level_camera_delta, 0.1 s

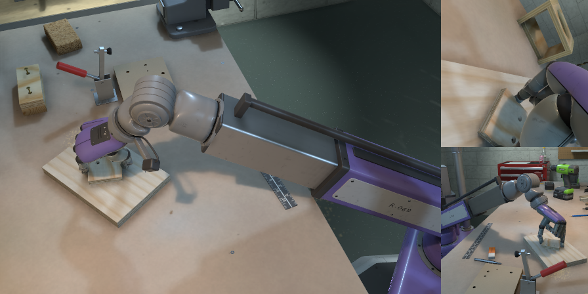R -226 728 618, -5 95 31, -99 0 -16, 33, tips 12 9 122, 15 82 123, 7 32 70, -7 29 64, -17 31 57. Camera 761, 0 74 68, 100 0 0

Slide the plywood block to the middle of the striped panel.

R500500500500500500485t501518498i502481499m500500501r500500499l501500501
